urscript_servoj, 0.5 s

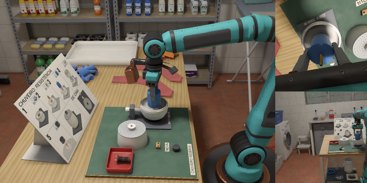R joints 0 -14 113 0 81 14, 508 -2 144, 0 0 -100, 24 97 0, 55. Camera 564 1036 805, 1 -85 -53, -100 1 -3
servoj([0.0054, -0.2477, 1.9725, 0.0005, 1.4176, 0.2377])
rq_move(127)

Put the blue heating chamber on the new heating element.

servoj([0.0046, -0.2474, 1.9746, 0.0022, 1.4140, 1.4886])
rq_move(150)
